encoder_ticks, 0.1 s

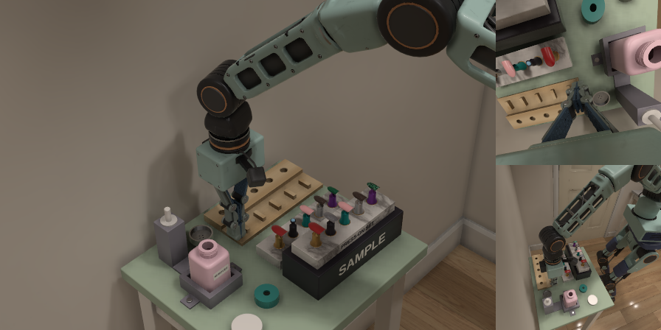R joints -36 62 -5 69 6 50 14, 549 338 32, -1 0 -100, -27 96 0, 0. Torso joints 401. Base. Camera -366 782 990, 69 -36 -63, -49 -87 -4
1640,2754,1991,2833,2116,2612,2203,0,401,0,0,2048

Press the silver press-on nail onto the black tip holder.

1641,2739,1990,2833,2115,2626,2203,40,401,0,0,2048
